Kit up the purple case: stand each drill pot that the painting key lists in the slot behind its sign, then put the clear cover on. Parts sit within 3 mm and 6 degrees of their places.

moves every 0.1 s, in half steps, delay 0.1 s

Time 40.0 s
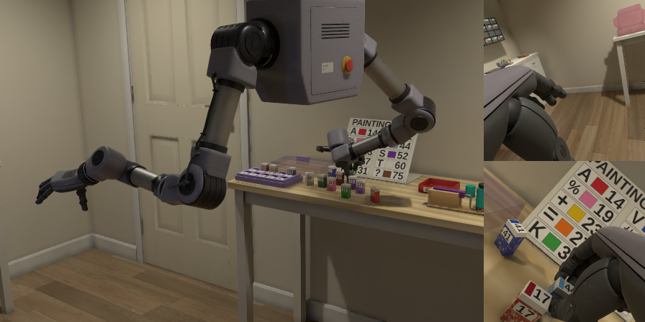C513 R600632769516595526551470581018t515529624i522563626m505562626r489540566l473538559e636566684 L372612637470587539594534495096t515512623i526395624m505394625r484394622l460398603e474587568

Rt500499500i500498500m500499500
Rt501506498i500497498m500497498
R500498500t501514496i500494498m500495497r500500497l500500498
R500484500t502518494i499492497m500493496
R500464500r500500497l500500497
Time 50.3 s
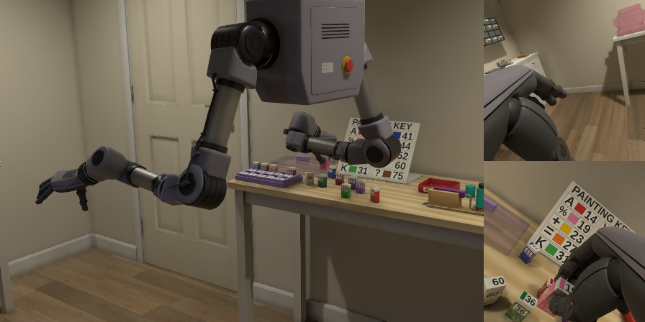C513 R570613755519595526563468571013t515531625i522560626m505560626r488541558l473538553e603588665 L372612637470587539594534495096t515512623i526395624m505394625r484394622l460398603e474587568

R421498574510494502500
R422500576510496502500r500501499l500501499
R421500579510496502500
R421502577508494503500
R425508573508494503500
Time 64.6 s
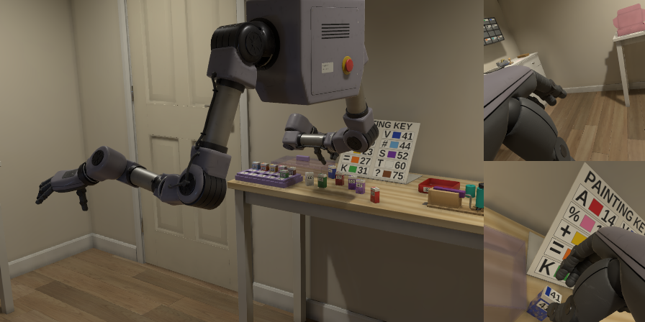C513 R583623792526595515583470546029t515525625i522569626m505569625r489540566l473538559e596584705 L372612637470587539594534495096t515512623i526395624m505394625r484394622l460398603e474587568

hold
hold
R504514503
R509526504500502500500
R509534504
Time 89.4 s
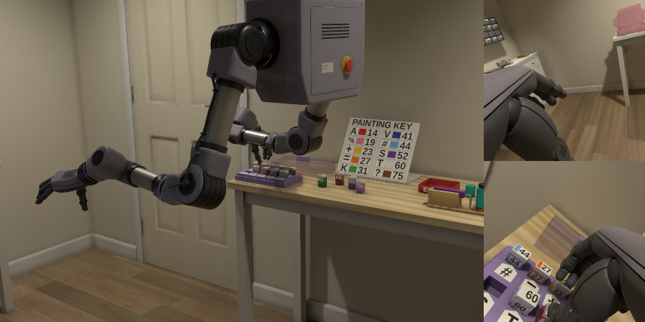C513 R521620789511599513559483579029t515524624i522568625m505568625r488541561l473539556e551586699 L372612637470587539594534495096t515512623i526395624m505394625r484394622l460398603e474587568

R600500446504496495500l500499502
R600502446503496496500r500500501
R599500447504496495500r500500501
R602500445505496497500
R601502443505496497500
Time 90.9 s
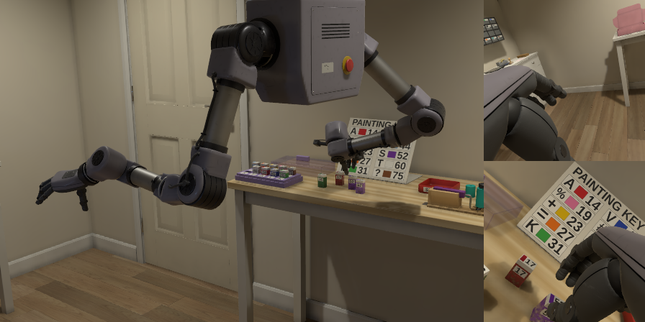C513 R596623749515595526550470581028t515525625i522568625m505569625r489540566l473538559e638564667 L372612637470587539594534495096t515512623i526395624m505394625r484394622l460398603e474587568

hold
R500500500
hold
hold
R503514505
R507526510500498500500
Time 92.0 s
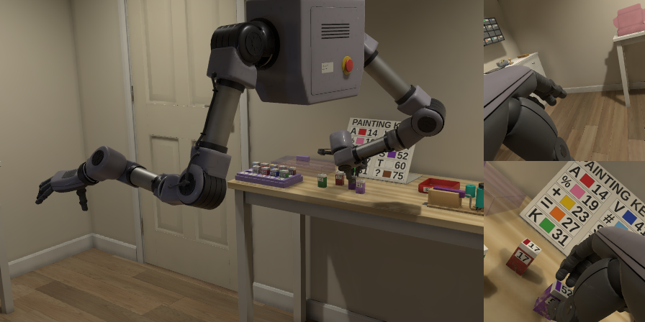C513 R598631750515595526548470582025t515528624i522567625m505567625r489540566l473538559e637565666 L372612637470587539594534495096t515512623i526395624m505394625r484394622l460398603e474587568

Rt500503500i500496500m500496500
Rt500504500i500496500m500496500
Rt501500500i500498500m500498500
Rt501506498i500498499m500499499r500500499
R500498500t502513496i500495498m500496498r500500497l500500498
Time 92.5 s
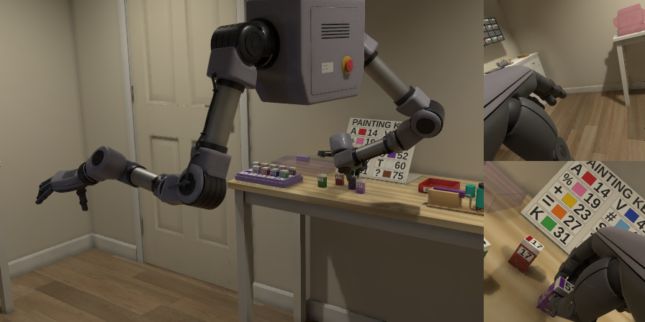C513 R598632750515595526548470582017t515531625i522563625m505563625r489540566l473538559e637566666 L372612637470587539594534495096t515512623i526395624m505394625r484394622l460398603e474587568

R500484500t502518494i499493498m500494497
R500466500r500500497l500500497
R501442502i499492498m500493498r500500497
R497426504t501515495l500500498
R480430510502500499500r500500497l500500498
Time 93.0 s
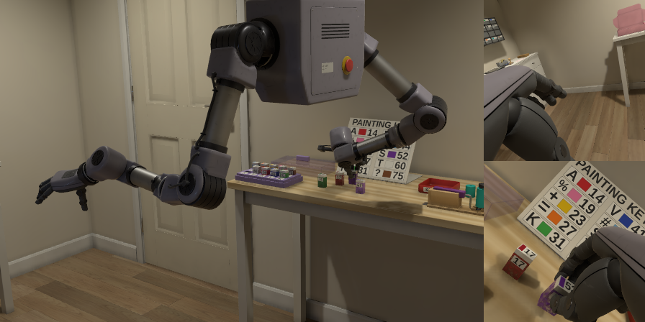C513 R598625750515595526548470582014t515534624i522563625m505562625r489540562l473538556e641562669 L372612637470587539594534495096t515512623i526395624m505394625r484394622l460398603e474587568

R458444519m500493497l500500498
R430466534503502501500r500501497l500501498
R411482546503504501500
R400494550505504502500
R398498551505504502500r500501498l500501498
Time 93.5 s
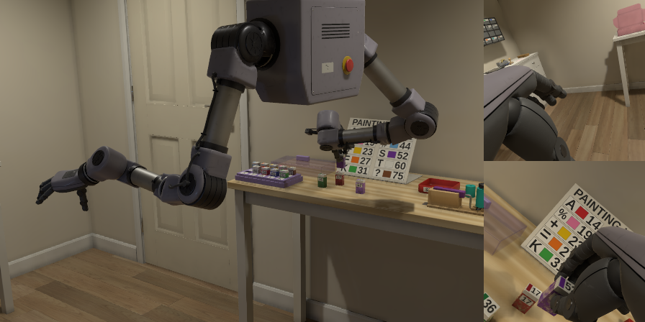C513 R585613757515595527550469581014t515533624i522562625m505562625r488541558l473538553e631572674 L372612637470587539594534495096t515512623i526395624m505394625r484394622l460398603e474587568

R400502550505504502500
R398500551505502502500
R401500549505502502500
R401500551505504502500
R401500551505504502500
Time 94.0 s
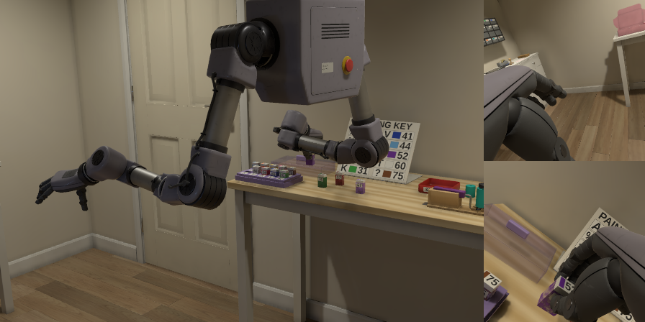C513 R559613770515594531552466578014t515533624i522562625m505562625r488542556l472539551e593591676 L372612637470587539594535495096t515512623i526395624m505394625r484394622l460398603e474587568

R401500549505504502500
R400500550505502502500
R401500549506502503500
R402500551506502503500
R404500550505504502500
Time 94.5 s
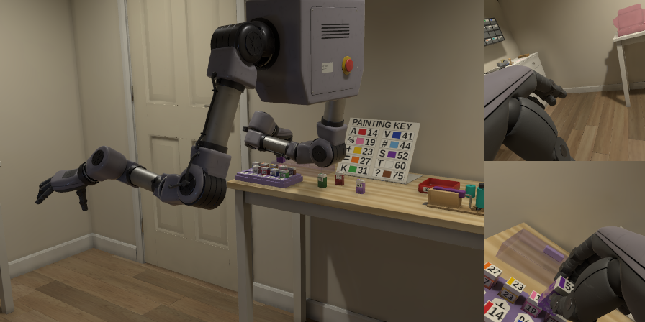C513 R532613783515593535555463575014t515533624i522562625m505562625r488542556l472539551e563592686 L372612637470587539594535495096t515512623i526395624m505394625r484394622l460398603e474587568

R401502551
R405508547504502503500
R417522540504502503500
R439538529
R468544517
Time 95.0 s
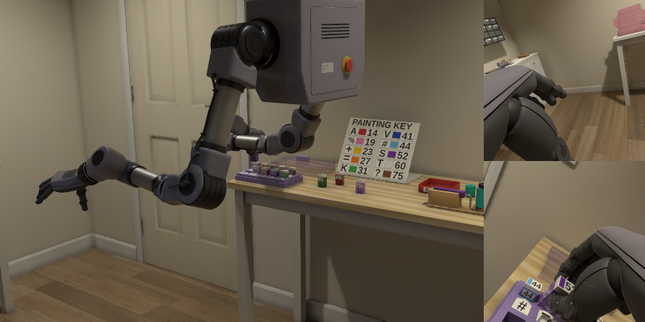C513 R508615796515591538558461572014t515533624i522562625m505562625r488542556l472539551e541582699 L372612637470587539594535495096t515512623i526395624m505394625r484394622l460398603e474587568

R489542506
R500526500
R502510499
hold
hold
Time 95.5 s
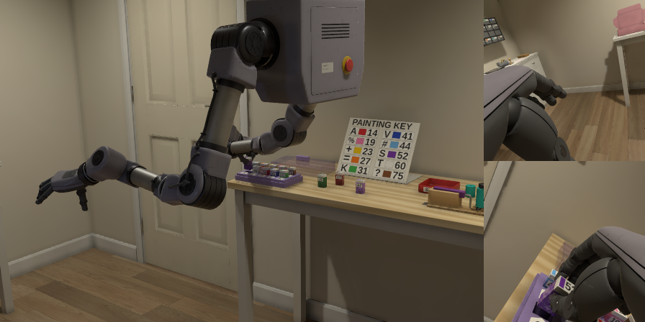C513 R503623798515591538558461572014t515533624i522562625m505562625r488542556l472539551e537579703 L372612637470587539594534495096t515512623i526395624m505394625r484394622l460398603e474587568

R500502500
R500506500503502501500
R501508497503504501500
R501510497503504501500
R500508496503502501500
R500508496
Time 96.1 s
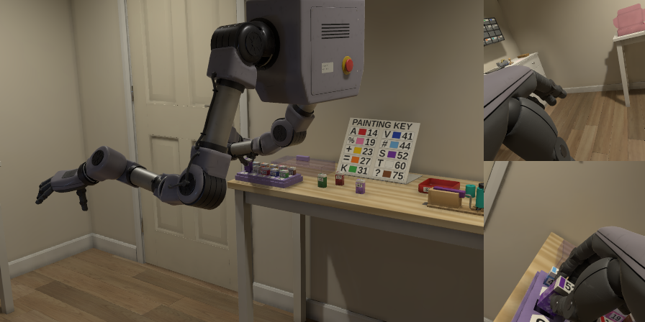C513 R503624798515591539560460570014t515533624i522562625m505562625r488542556l472539551e537579703 L372612637470587539594534495096t515512623i526395624m505394625r484394622l460398603e474587568

R501508497496500500500
R500508504489500501500
R500508509485498501500
R502510508485498501500
R502510508485500501500
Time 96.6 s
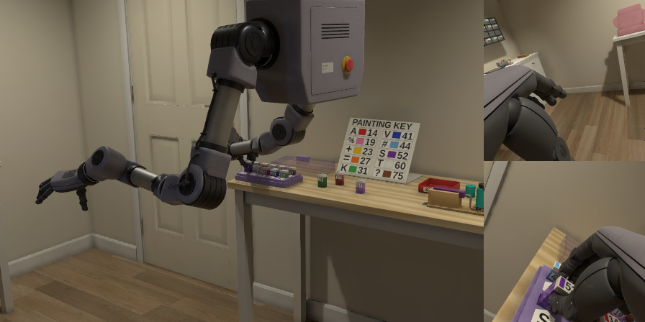C513 R503627798514593534560465572014t515533624i522562625m505562625r488542556l472539551e536578704 L372612637470587539594534495096t515512623i526395624m505394625r484394622l460398603e474587568

R499508507485500501500
R499508507487500500500
R501510506489500501500
R501510506491500500500
R502510504
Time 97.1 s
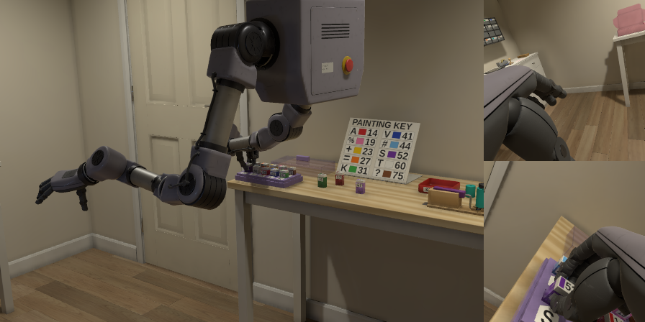C513 R503629799513597522560474576014t515533624i522562625m505562625r488542556l472539551e534575708 L372612637470587539594534495096t515512623i526395624m505394625r484394622l460398603e474587568

R501506502497500499500
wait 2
R500500500
Rt501513496m500494498r500501500l500501500
Rt500505499i500497499m500498499
R500498500t500499500i500501500m500501500r500499500l500499500
Rr500499500l500499500
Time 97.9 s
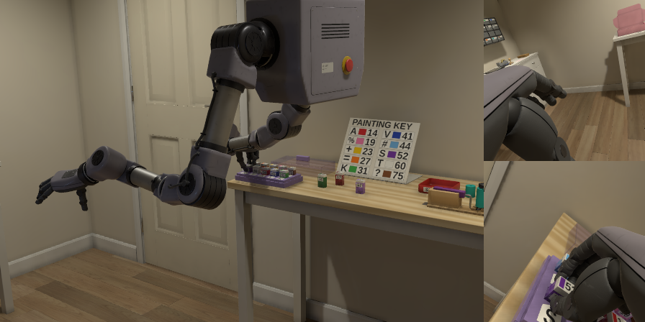C513 R504630800514597520560476577015t515532624i522562625m505562625r488543556l472540551e534574709 L372612637470587539594534495096t515512623i526395624m505394625r484394622l460398603e474587568

Ri500501500m500501500
R500498500t500500499i500501500m500501500
R500496500t500498500i500502500m500502500
R500478500t500496500i500503500m500503500
R503456501t500497500
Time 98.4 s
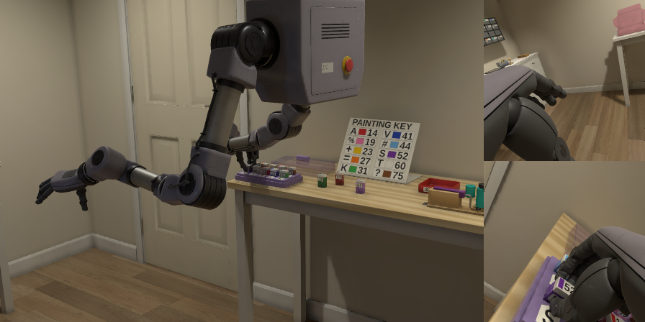C513 R504630800514597520560476577020t515530624i522565625m505565625r488542556l472539551e534574709 L372612637470587539594534495096t515512623i526395624m505394625r484394622l460398603e474587568

R518444509t500497500r500499504l500499503
R540444517500498500500i500501500r500499505l500499505
R571460529r500500507l500498505
R594480537r500499506l500499505
R608494543499498498500
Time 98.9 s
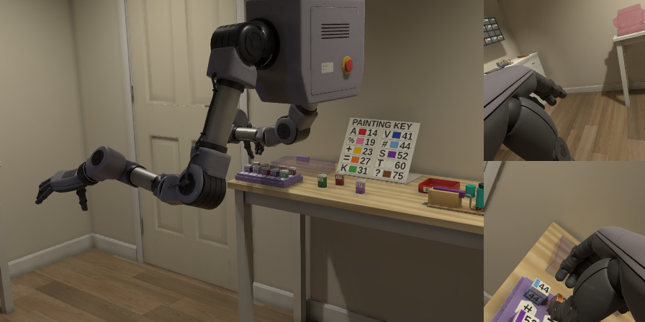C513 R514618804513597520559476577025t514527624i522567625m505567625r489541562l473537556e541578709 L372612637470587539594534495096t515512623i526395624m505394625r484394622l460398603e474587568

R609500545r500499503
R609500545499496498500
R608500543l500500501
R605502542
R600506541502498499500
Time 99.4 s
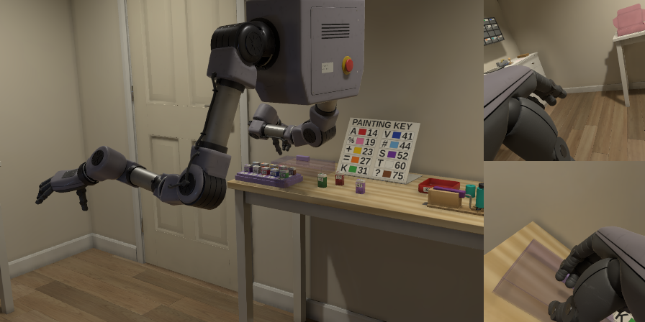C513 R545617816513597519557476579025t514527624i522567625m505567625r489540566l473537559e567581717 L372612637470587539594534495096t515512623i526395624m505394625r484394622l460398603e474587568

R588508535
R566508527
R535506516
R514504506
hold
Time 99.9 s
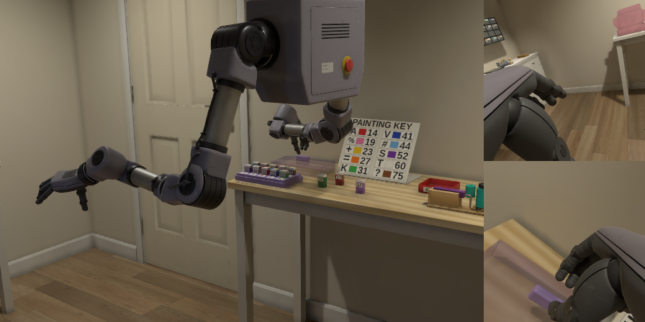C513 R559619823514597520556476579025t514527624i522567625m505567625r489540566l473537560e578579720 L372612637470587539594534495096t515512623i526395624m505394625r484394622l460398603e474587568

hold
hold
R502512504
R505526506
R505532506
R502532504t501501500i500498500m500499500
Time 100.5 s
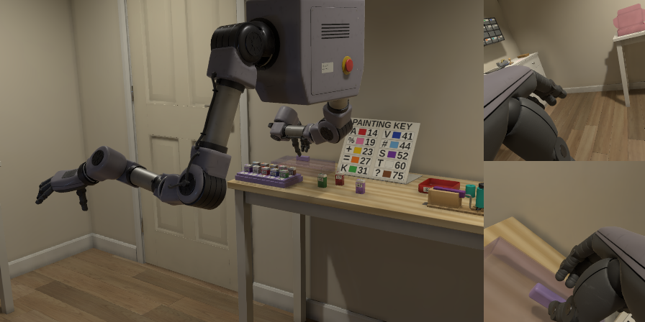C513 R560622823514597520556476579025t514527624i522567625m505567625r489540566l473537560e577579721 L372612637470587539594534495096t515512623i526395624m505394625r484394622l460398603e474587568

R501524502t501504500i500495500m500496500
R500518500
Rt500504500i500495500m500496500
R500506500t500503500i500495500m500496500
Ri500495500m500496501
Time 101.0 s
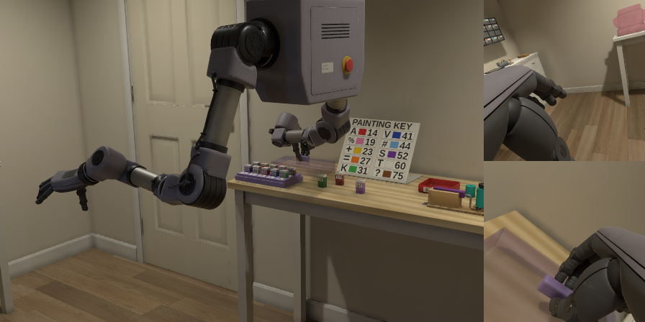C513 R561627824514597520556476579017t515531624i522562625m505563625r489540566l473537560e576579721 L372612637470587539594534495096t515512623i526395624m505394625r484394622l460398603e474587568

Rt500502501i499494500m500496501
Rt500497501i500499500m500495500
R501500497497500499500t500502500i500497499m500498499
R501484497t501509497i500494497m500495497r500500498l500501498
R501460497t502516495i499491497m500493496r500500497l500500497
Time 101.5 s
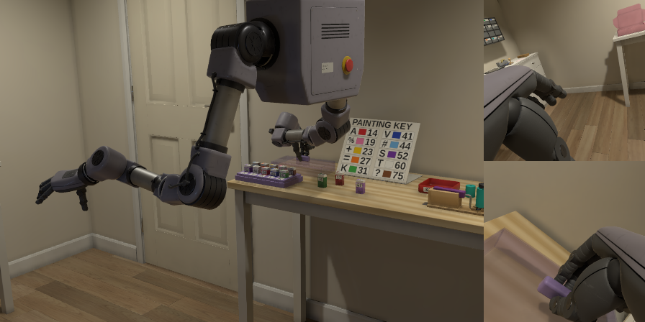C513 R561627824514597520556476579012t515532625i521559626m505559626r489540566l473537560e576579721 L372612637470587539594534495096t515512623i526395624m505394625r484394622l460398603e474587568

R500430500t502519493i499491497m500493496
R497410499i499490497m500492497r500500497l500500498
R485414488498502501500r500500497l500500498
R468430474l500500498
R447456453497502504500t502518494m500492496r500500497l500500498
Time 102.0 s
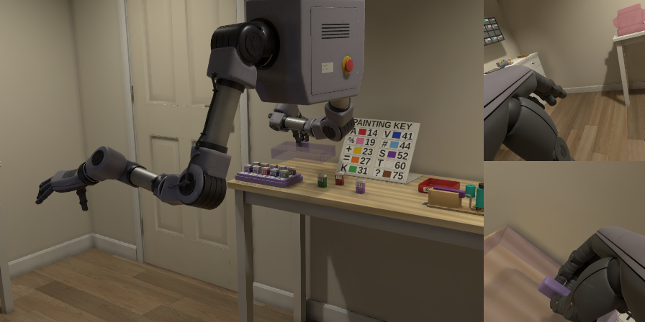C513 R560610823514597519557476579009t515533624i521557626m505558625r489540562l473538556e580578722 L372612637470587539594534495096t515512623i526395624m505394625r484394622l460398603e474587568

R429476437497504504500
R419492427496504502500r500501497l500501498
R415498422496502502500
R416502424496502502500
R418502428496504502500m500493497r500501499l500501498
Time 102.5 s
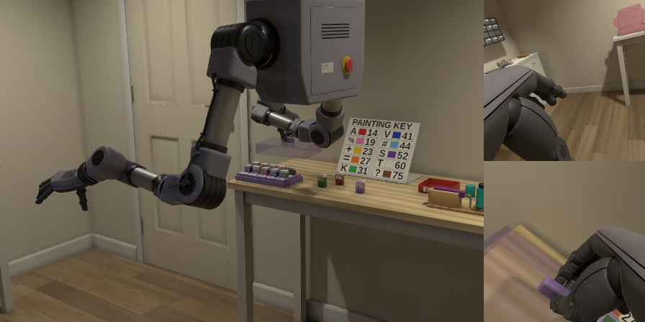C513 R542603806512598517559479578009t515533624i521557626m505557625r488541558l473538553e567583714 L372612637470587539594535495096t515512623i526395624m505394625r484394622l460398603e474587568

R422504432
R435508444499502503500
R460520462r500501499l500501499
R479524481498500501500
R495520494
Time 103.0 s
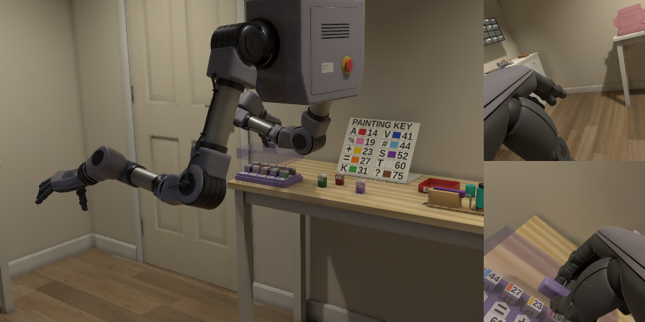C513 R524606791510598515561481577009t515533624i521557626m505557625r488542556l472539551e552585702 L372612637470587539594535495096t515512623i526395624m505394625r484394622l460398603e474587568

hold
R500500500
hold
hold
R499520503498500501500
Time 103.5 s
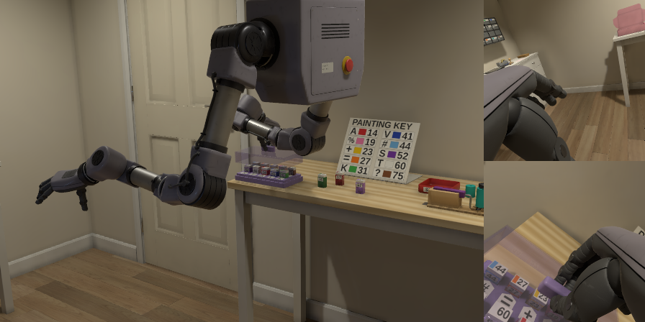C513 R523608790510598515561482577009t515533624i521557626m505557625r488543556l472540550e552586701 L372612637470587539594534495096t515512623i526395624m505394625r484394622l460398603e474587568

R497540504496500502500
R499546503496500502500
R498538501
R500522500
hold
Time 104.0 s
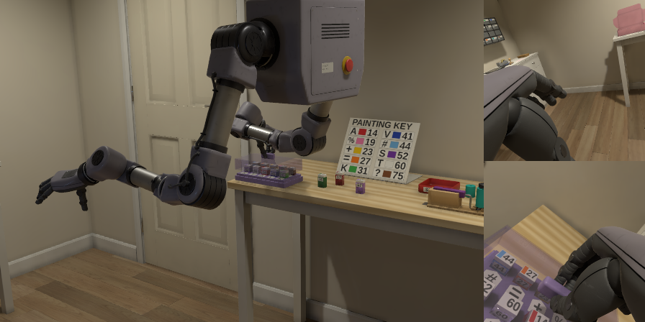C513 R523617790509599513561484578009t515533624i521557626m505557625r488543556l472540550e552586700 L372612637470587539594534495096t515512623i526395624m505394625r484394622l460398603e474587568

R500500500
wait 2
R500502500
R500506500
R502508499
R502508499
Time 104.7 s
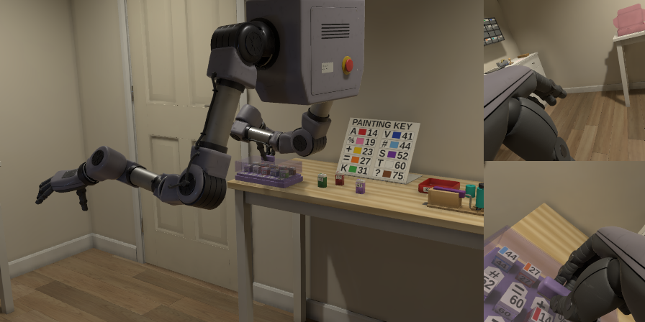C513 R523618790509599513561484578009t515533624i521557626m505557625r488543556l472540550e553586700 L372612637470587539594534495096t515512623i526395624m505394625r484394622l460398603e474587568

R501510502
R501510502
R500510500
R500510500
hold
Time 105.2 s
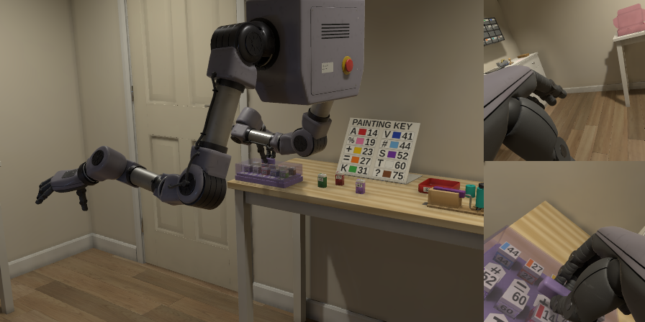C513 R523621790509599513561484578009t515533624i521557626m505557625r488543556l472540550e553586700 L372612637470587539594534495096t515512623i526395624m505394625r484394622l460398603e474587568

R500502500
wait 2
Rt501510497i500495498m500497498
R500500500t500499500i500499500m500499500
R500498500i500501500m500501500
hold
R500498500t500500499i500501500m500501500
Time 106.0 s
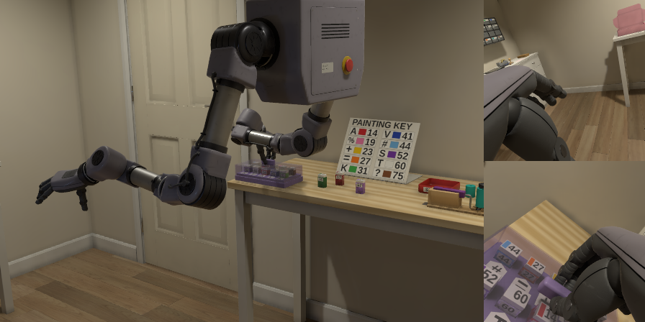C513 R523622790509599513561484578012t515531624i521558626m505558626r488543556l472540550e553586700 L372612637470587539594534495096t515512623i526395624m505394625r484394622l460398603e474587568

R500494500t500499500i500501500m500501500
R500476500t500495500i501505500m500505500
R502456499t500492500i501510499m500509499r500498505l500499504
R512440492t500490500i501512500m500511500r500499505l500499505
R526436480500498500500t500490500i501512500m500512500r500499505l500499505
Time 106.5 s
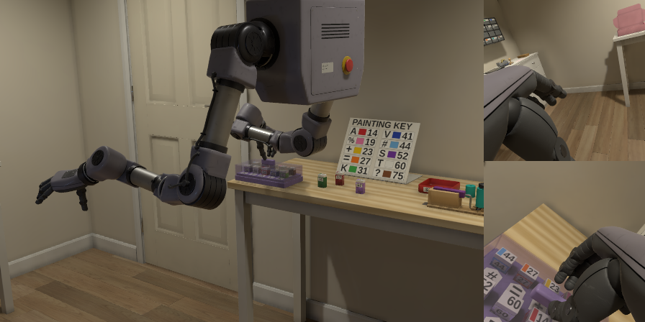C513 R524615790509599513561484578025t515525624i522566625m505565625r488541558l472539553e553586700 L372612637470587539594534495096t515512623i526395624m505394625r484394622l460398603e474587568

R550450461504494498500t500489500i501511500m500511500r500499505l500499505
R570464444507488496500t500493500m500508500r500499505
R581478431508482494500t500497500l500499503
R585484429510478493500
R587488428512476492500m500501500
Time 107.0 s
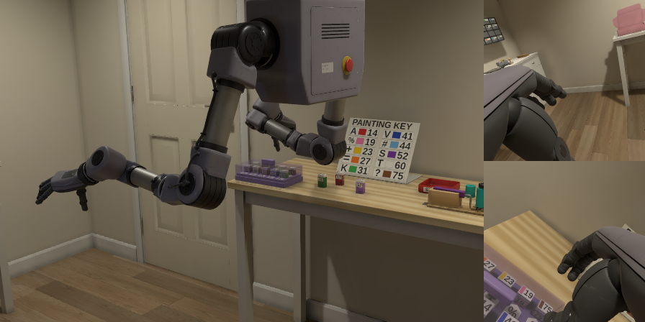C513 R539604777510598519552479583050t515514624i523579625m505579625r489540565l473538559e567591691 L372612637470587539594534495096t515512623i526395624m505394625r484394622l460398603e474587568

R588488430513474491500
R582490433512476492500
R574490439509480495500
R558492452505486497500
R540494468504492498500
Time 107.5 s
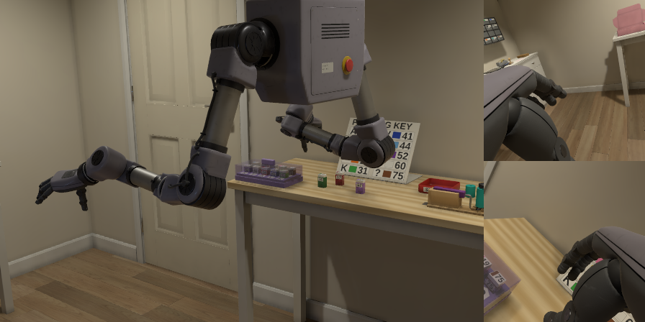C513 R560601760511595531533467589050t515514624i523579625m505579625r489540566l473538559e600589670 L372612637470587539594534495096t515512623i526395624m505394625r484394622l460398603e474587568

R521498485
R506500495
hold
hold
hold
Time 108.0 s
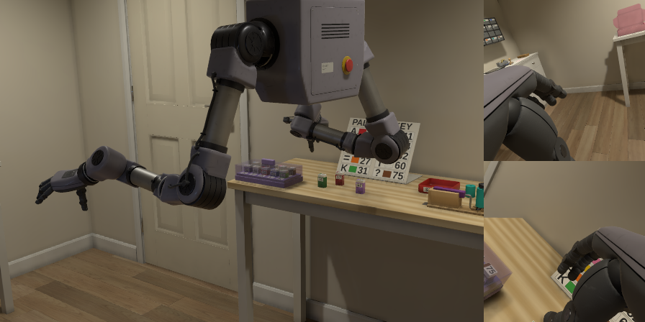C513 R564601757510594532530466589050t515514624i523579625m505579625r489540566l473538559e609586666 L372612637470587539594534495096t515512623i526395624m505394625r484394622l460398603e474587568

hold
hold
hold
hold
hold
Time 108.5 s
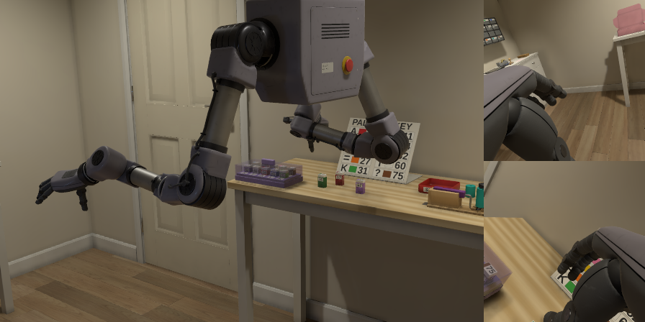C513 R564601757511594532531466589050t515514624i523579625m505579625r489540566l473538559e609586666 L372612637470587539594534495096t515512623i526395624m505394625r484394622l460398603e474587568

hold
hold
hold
hold
hold
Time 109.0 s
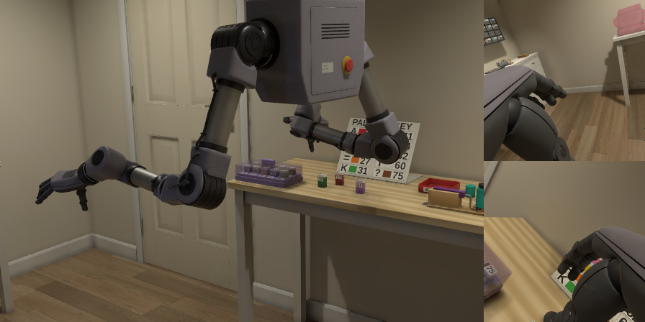C513 R564601757511594532531466589050t515514624i523579625m505579625r489540566l473538559e609586666 L372612637470587539594534495096t515512623i526395624m505394625r484394622l460398603e474587568

done
